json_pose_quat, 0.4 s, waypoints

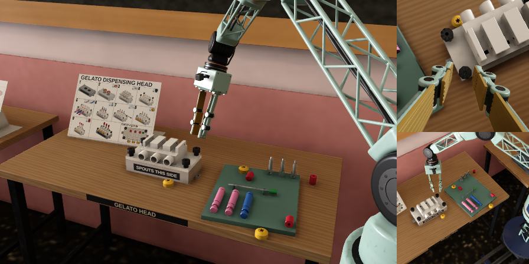R 691 -583 172, 13 30 -94, 84 -55 -6, 38. Base. Camera 206 712 765, 32 -86 -40, -93 -36 2
{"arm": {"position": [0.691, -0.583, 0.172], "rotation": [0.104, -0.870, -0.464, -0.131], "gripper": 0.038}, "base": [0.000, 0.000, 0.000]}

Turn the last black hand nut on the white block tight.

{"arm": {"position": [0.694, -0.581, 0.165], "rotation": [0.036, -0.713, -0.697, -0.073]}}
